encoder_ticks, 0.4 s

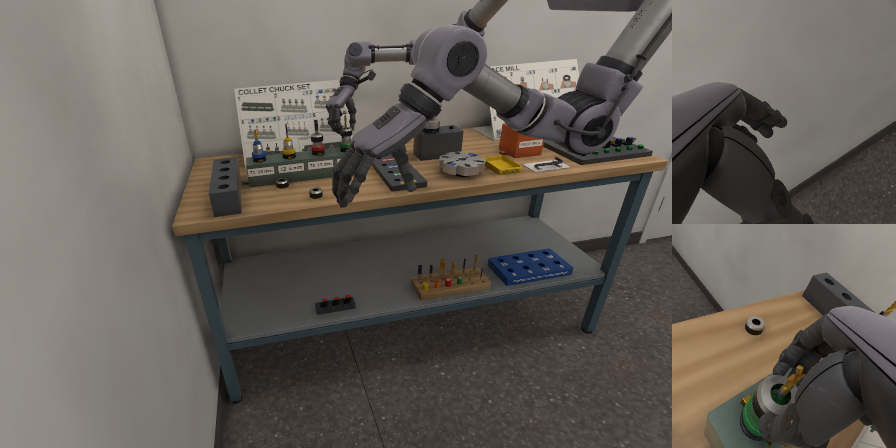R joints 14 41 73 74 -72 -43, 483 -476 975, -11 19 -98, 86 52 0, 35, tips 15 21 124, 23 71 125, 5 71 125, -12 43 55, -28 40 50. L joints 20 -3 102 -3 -85 -1, 569 255 1086, 0 0 -100, -100 0 0, 96, tips 15 12 123, 26 -105 124, 5 -106 125, -16 -106 122, -40 -102 103. Torso joints 635. Base. Camera 717 826 1357, -12 -86 -49, -98 17 -5
2210,2517,2878,2890,1230,1556,35,15,21,124,23,71,125,5,71,125,-12,43,55,-28,40,50,2275,2016,3204,2017,1086,2041,96,15,12,123,26,-105,124,5,-106,125,-16,-106,122,-40,-102,103,635,0,0,2048

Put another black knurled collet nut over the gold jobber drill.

2213,2511,2864,2886,1233,1545,37,15,20,124,23,72,125,5,72,125,-12,43,55,-28,40,50,2275,2015,3205,2017,1085,2041,96,15,12,123,26,-105,124,5,-106,125,-16,-106,122,-40,-102,103,635,0,0,2048
